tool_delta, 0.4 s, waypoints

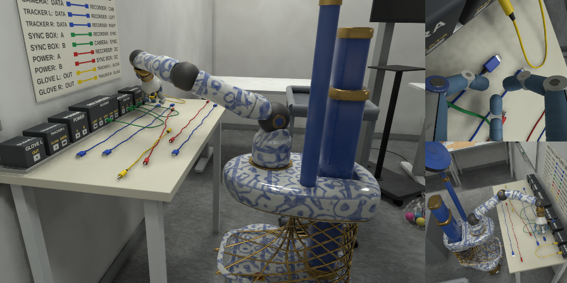R -251 320 1420, 19 81 56, 95 -29 11, 22, tips 0 -19 133, 16 9 132, -16 9 133. Base. Camera 1156, 0 35 94, 100 -1 0

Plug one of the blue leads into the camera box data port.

R506485532496498507501t500500500i499500500m499501500 B500500500
